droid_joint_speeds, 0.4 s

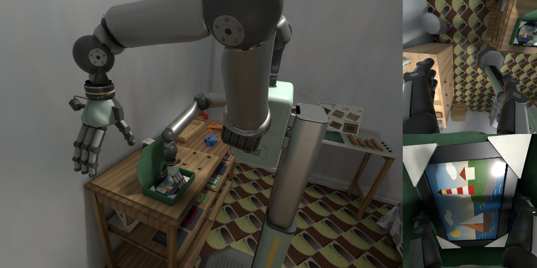R joints 76 8 -115 81 -61 -9 -16, 477 -18 29, 0 0 -100, -100 0 0, 126, tips 0 -84 140, 23 81 143, 0 81 143, -23 81 142. L joints 9 139 1 117 -74 48 -149, 367 447 522, 0 0 -100, 0 -100 0, 126, tips 0 76 145, 23 -74 147, 0 -74 147, -23 -74 147. Torso joints 859. Base. Camera -8 762 798, 34 -84 -43, -92 -40 6

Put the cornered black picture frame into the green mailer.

[0.01, 0.00, 0.01, 0.02, -0.01, 0.00, 0.01, 0.00, 0.000, -0.063, -0.023, 0.000, 0.033, -0.013, 0.000, 0.037, -0.017, 0.000, 0.031, -0.011, 0.00, 0.00, 0.00, 0.00, 0.00, 0.00, 0.00, 0.00, 0.000, 0.000, 0.000, 0.000, 0.000, 0.000, 0.000, 0.000, 0.000, 0.000, 0.000, 0.000, 0.000, 0.000, 0.000, 0.000]
